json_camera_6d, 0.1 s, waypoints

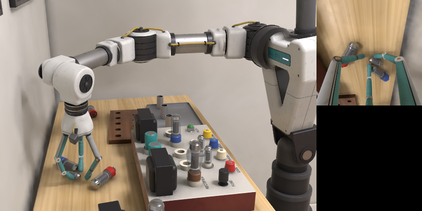R -222 193 1072, -6 88 47, -90 -24 35, 32, tips 0 -23 200, 20 11 199, -19 11 199. Base. Camera 570, -1 -94 -34
{"arm": {"position": [-0.222, 0.193, 1.072], "rotation": [-0.424, 0.403, -0.811, -0.904, -0.242, 0.352], "gripper": 0.032, "thumb": [0.000, -0.023, 0.200], "index": [0.020, 0.011, 0.199], "middle": [-0.019, 0.011, 0.199]}, "base": [0.000, 0.000, 0.000]}

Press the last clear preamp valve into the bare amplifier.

{"arm": {"position": [-0.223, 0.199, 1.075], "rotation": [-0.422, 0.402, -0.813, -0.905, -0.241, 0.351], "gripper": 0.032, "thumb": [0.000, -0.023, 0.200], "index": [0.020, 0.011, 0.199], "middle": [-0.019, 0.011, 0.200]}, "base": [0.000, -0.001, -0.001]}
